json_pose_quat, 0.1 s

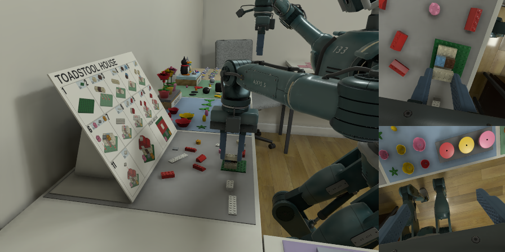R 329 -208 258, 0 0 -100, 0 -100 0, 110. L 390 272 42, 1 0 -100, -100 1 -1, 31. Base. Camera 367 942 363, 18 -92 -35, -98 -20 1
{"right": {"position": [0.329, -0.208, 0.258], "rotation": [0.000, -1.000, 0.000, 0.000], "gripper": 0.110}, "left": {"position": [0.390, 0.272, 0.042], "rotation": [0.003, -0.703, 0.711, -0.004], "gripper": 0.031}, "base": [0.000, 0.000, 0.000]}

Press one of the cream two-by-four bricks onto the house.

{"right": {"position": [0.329, -0.208, 0.257]}, "left": {"position": [0.391, 0.272, 0.040], "rotation": [0.000, -0.704, 0.710, -0.004], "gripper": 0.000}}
